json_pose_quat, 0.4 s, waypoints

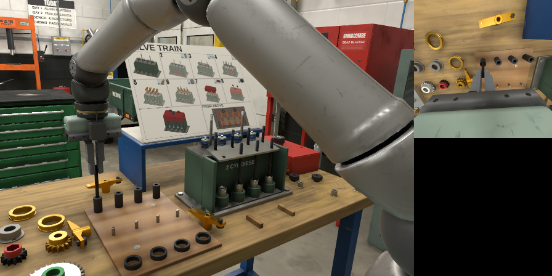R 629 204 110, 0 0 -100, 0 -100 0, 7. Base. Camera -55 367 366, 80 -54 -26, -55 -83 4
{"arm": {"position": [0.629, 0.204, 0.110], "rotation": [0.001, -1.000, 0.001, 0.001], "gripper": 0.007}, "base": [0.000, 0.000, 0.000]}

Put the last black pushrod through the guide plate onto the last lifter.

{"arm": {"position": [0.626, 0.198, 0.186], "gripper": 0.000}}
